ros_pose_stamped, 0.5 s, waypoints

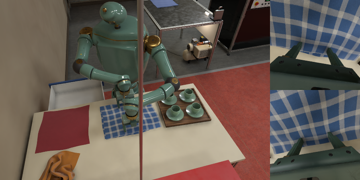R 401 138 818, 0 0 -100, 51 -86 0, 85. L 563 240 817, -2 0 -100, -53 85 1, 85. Base. Camera 1189 478 1774, -68 -24 -69, -30 95 -2
right_pose: {position: {x: 0.4005, y: 0.1383, z: 0.8184}, orientation: {x: -0.964, y: -0.267, z: 0.000, w: 0.002}}
right_gripper: {position: 0.0848}
left_pose: {position: {x: 0.5627, y: 0.2403, z: 0.8172}, orientation: {x: 0.275, y: -0.961, z: -0.004, w: 0.007}}
left_gripper: {position: 0.0855}
base: {forward: 0.0000, left: 0.0000, turn_left: 0.000}

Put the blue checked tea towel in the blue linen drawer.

right_pose: {position: {x: 0.4002, y: 0.1383, z: 0.8099}, orientation: {x: -0.964, y: -0.267, z: 0.001, w: 0.002}}
left_pose: {position: {x: 0.5625, y: 0.2405, z: 0.8094}, orientation: {x: 0.275, y: -0.961, z: -0.004, w: 0.007}}
left_gripper: {position: 0.0823}
base: {forward: 0.0000, left: 0.0000, turn_left: -0.001}
